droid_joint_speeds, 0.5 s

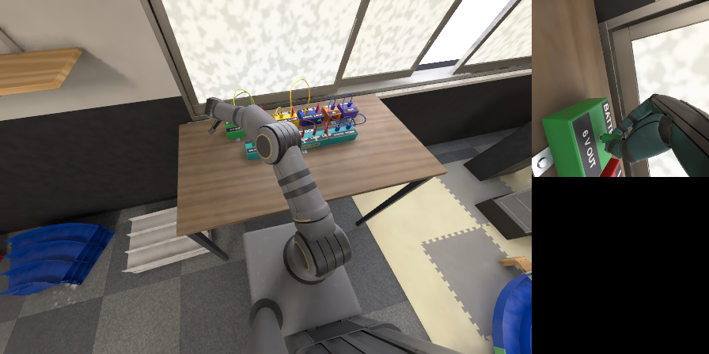R joints -10 54 23 60 -69 47 33, 673 150 69, 14 -48 -86, 96 26 1, 1, tips 13 31 104, 13 50 106, 6 38 53. Torso joints 467. Base. Camera 7 144 625, 52 -11 -85, -21 -98 0

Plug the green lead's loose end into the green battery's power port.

[-0.06, -0.05, -0.13, 0.18, -0.16, -0.12, 0.35, 1.00, 0.005, 0.025, -0.017, 0.006, -0.024, -0.018, 0.000, 0.000, 0.000, 0.000, 0.000, 0.000, 0.000]
